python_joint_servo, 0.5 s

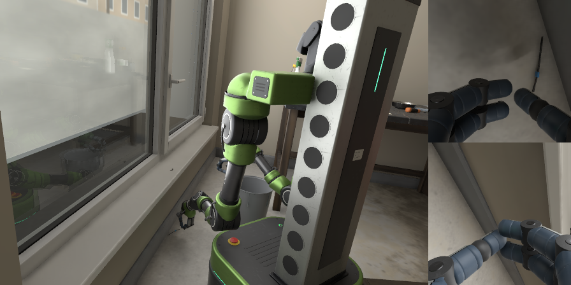R joints -11 7 116 3 -107 -9, 597 -91 364, 77 31 -56, 52 21 83, 0, tips 0 -3 144, 12 7 142, -12 7 142. L joints -18 5 72 139 38 55, 568 128 73, 18 5 -98, 95 23 19, 3, tips 0 22 145, 12 2 139, -12 2 139. Torso joints 19. Camera -583 794 967, 78 -55 -29, -55 -83 10
right.servo_j([-0.196, 0.117, 2.032, 0.051, -1.874, -0.164])
right.gripper.move(0.000)
right.move_thumb(0.000, -0.003, 0.144)
right.move_index(0.012, 0.007, 0.142)
right.move_middle(-0.012, 0.007, 0.142)
left.servo_j([-0.308, 0.091, 1.259, 2.425, 0.671, 0.965])
left.gripper.move(0.003)
left.move_thumb(0.000, 0.022, 0.145)
left.move_index(0.012, 0.002, 0.139)
left.move_middle(-0.012, 0.002, 0.139)
torso.move(0.019)

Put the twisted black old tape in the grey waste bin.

right.move_thumb(0.000, 0.000, 0.143)
right.move_index(0.012, 0.005, 0.141)
right.move_middle(-0.012, 0.006, 0.141)
left.servo_j([-0.266, 0.239, 0.947, 2.197, 0.517, 1.210])
left.move_index(0.012, 0.003, 0.139)
left.move_middle(-0.012, 0.003, 0.139)
